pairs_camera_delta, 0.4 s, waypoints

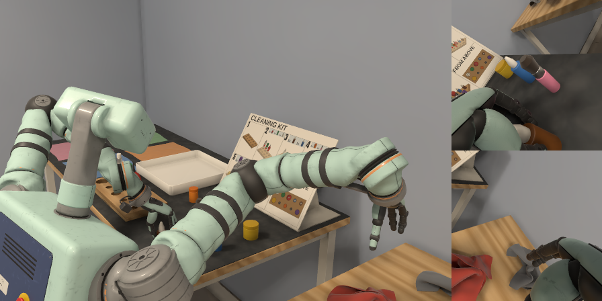R 308 165 863, 0 95 31, 70 -22 68, 81, tips 13 -10 103, 18 89 104, 3 90 105. L -175 232 1234, -1 95 32, -96 8 -26, 21, tips 12 -20 104, 18 -53 106, 3 -55 106. Base. Camera 1461, 0 -95 -32

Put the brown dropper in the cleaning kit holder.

R: position x=+0 y=+0 z=+0 rotation rx=+0.0 ry=+0.0 rz=+0.0 | L: position x=+0 y=-2 z=-1 grip=-15 thumb thumb_x=+1 thumb_y=-13 thumb_z=-3 index index_x=-1 index_y=+10 index_z=-3 middle middle_x=+0 middle_y=+5 middle_z=-2
